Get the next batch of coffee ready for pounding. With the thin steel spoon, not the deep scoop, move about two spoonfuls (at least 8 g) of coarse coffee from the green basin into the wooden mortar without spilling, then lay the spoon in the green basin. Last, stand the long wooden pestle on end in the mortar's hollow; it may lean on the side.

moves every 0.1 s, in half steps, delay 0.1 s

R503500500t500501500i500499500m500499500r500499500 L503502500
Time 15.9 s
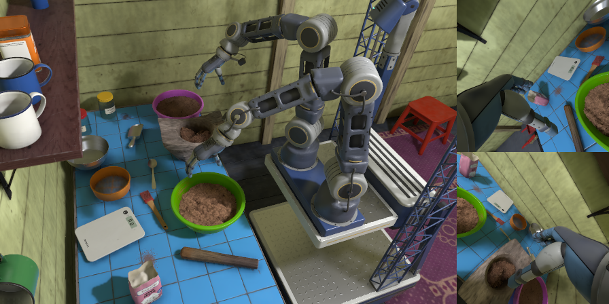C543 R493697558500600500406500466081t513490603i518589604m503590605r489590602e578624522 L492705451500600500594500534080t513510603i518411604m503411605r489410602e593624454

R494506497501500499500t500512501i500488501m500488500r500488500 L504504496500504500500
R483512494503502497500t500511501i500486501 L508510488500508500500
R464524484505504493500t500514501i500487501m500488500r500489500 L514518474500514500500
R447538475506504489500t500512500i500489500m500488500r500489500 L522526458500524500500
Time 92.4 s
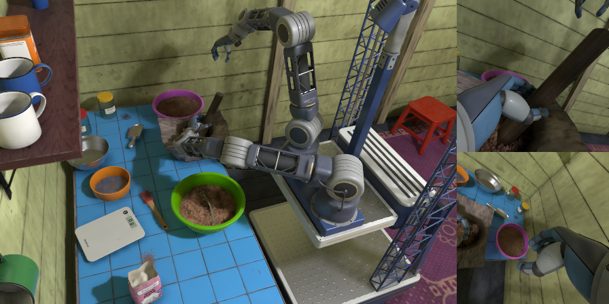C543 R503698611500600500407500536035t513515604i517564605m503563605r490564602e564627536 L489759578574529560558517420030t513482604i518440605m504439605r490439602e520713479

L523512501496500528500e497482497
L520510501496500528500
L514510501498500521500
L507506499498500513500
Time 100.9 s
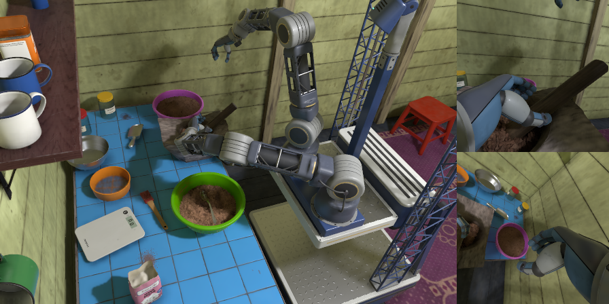C543 R503698611500600500407500536035t513515604i517564605m503563605r490564602e564628536 L488759573565549558551528419052t512493604i518429605m504428605r490428602e520705475

L470438470
L474430472
L478430476
L484440482
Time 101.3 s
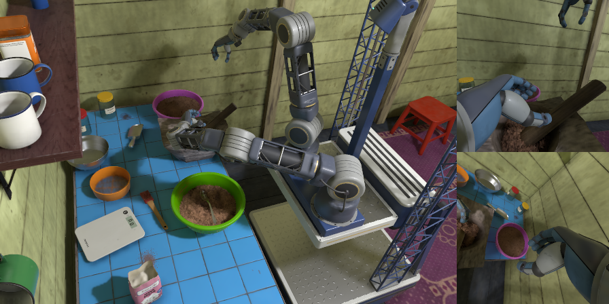C543 R503698611500600500407500536035t513515604i517564605m503563605r490564602e564628536 L481746567565549558552528419052t512493604i518429605m504428605r490428602e520698472

L489456485
L495474491
L499490496
L503498500501500501500
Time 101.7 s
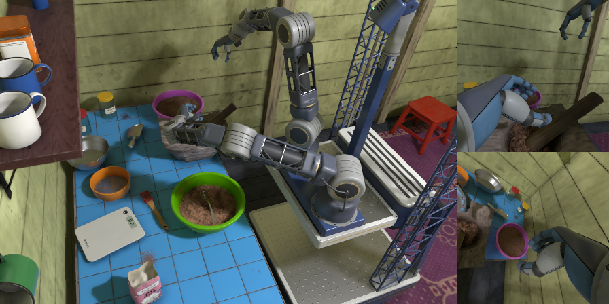C543 R503698611500600500407500536035t513515604i517564605m503563605r490564602e564628536 L479737565565549558552528419052t512493604i518429605m504428605r490428602e521693471

L504500499
hold
hold
hold
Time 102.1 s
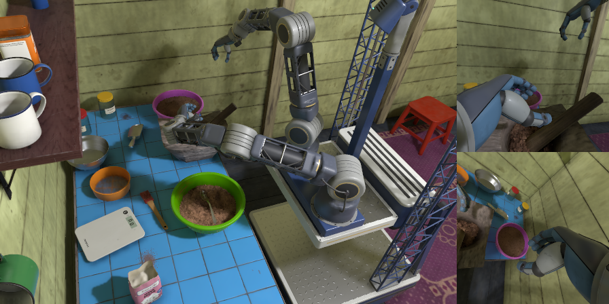C543 R503698611500600500407500536035t513515604i517564605m503563605r490564602e564628536 L479737565564549559551529419052t512493604i518429605m504428605r490428602e521693470

hold
hold
hold
hold
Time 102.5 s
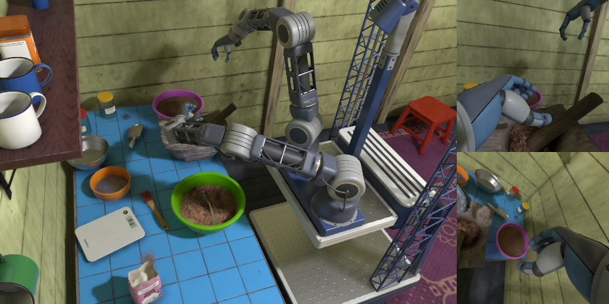C543 R503698611500600500407500536035t513515604i517564605m503563605r490564602e564628536 L479737565564549559551529419052t512493604i518429605m504428605r490428602e521693470

hold
hold
hold
hold
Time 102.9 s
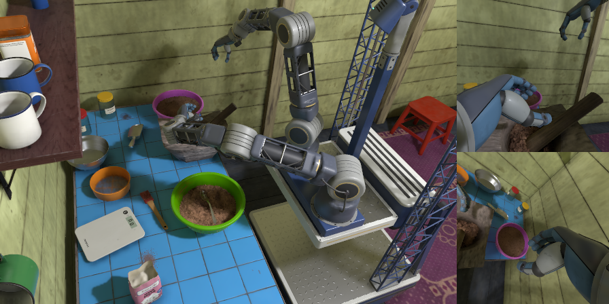C543 R503698611500600500407500536035t513515604i517564605m503563605r490564602e564628536 L479737565564549559551529419052t512493604i518429605m504428605r490428602e521693470

hold
hold
hold
hold
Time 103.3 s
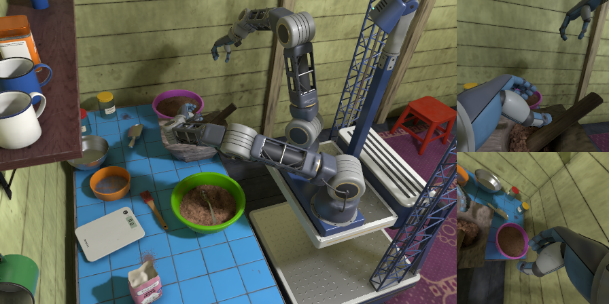C543 R503698611500600500407500536035t513515604i517564605m503563605r490564602e564628536 L479737565564549559551529419052t512493604i518429605m504428605r490428602e521693470

done
